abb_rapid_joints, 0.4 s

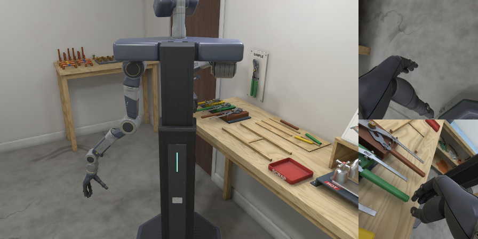R joints 4 89 -118 73 119 -94 -146, 373 -66 894, 0 -1 -100, -87 -49 0, 12, tips 15 33 124, 24 58 126, 6 62 126, -10 40 65, -21 39 59. L joints 90 11 -5 32 2 -35 -7, 107 469 495, -9 -47 -88, -15 -87 48, 96, tips 15 12 123, 21 -106 124, 4 -106 125, -13 -107 122, -28 -104 102. Torso joints 615. Base. Camera -1357 -47 1612, 91 3 -41, 3 -100 0
T_ROB_R: MoveAbsJ [4.4,89.2,-118.1,73.3,119.4,-93.6,-146.5], vmax, fine, tool0;
T_ROB_R: g_MoveTo 12.4;
T_ROB_R: Set_thumb [15.3,33.0,124.5];
T_ROB_R: Set_index [24.3,58.4,126.1];
T_ROB_R: Set_middle [5.9,62.3,125.5];
T_ROB_R: Set_ring [-9.8,40.3,65.2];
T_ROB_R: Set_little [-21.2,38.8,58.9];
T_ROB_L: MoveAbsJ [90.1,11.4,-5.0,32.0,2.2,-34.9,-6.7], vmax, fine, tool0;
T_ROB_L: g_MoveTo 96.0;
T_ROB_L: Set_thumb [15.1,12.0,123.1];
T_ROB_L: Set_index [21.1,-105.7,124.2];
T_ROB_L: Set_middle [4.0,-106.2,125.3];
T_ROB_L: Set_ring [-12.5,-106.9,121.5];
T_ROB_L: Set_little [-28.1,-104.4,102.2];
Set_torso [614.5];
Set_base [0.0,0.0,0.0];

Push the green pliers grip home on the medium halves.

T_ROB_R: MoveAbsJ [4.1,88.9,-117.9,71.8,119.1,-94.1,-147.4], vmax, fine, tool0;
T_ROB_R: g_MoveTo 0.0;
T_ROB_R: Set_thumb [15.4,40.1,124.5];
T_ROB_R: Set_index [23.6,50.5,125.5];
T_ROB_R: Set_middle [5.9,54.0,125.6];
T_ROB_R: Set_ring [-9.9,40.5,66.2];
T_ROB_R: Set_little [-20.8,38.9,59.5];
T_ROB_L: MoveAbsJ [90.1,11.4,-5.0,32.0,2.3,-34.9,-6.8], vmax, fine, tool0;
Set_base [0.0,0.1,0.0];
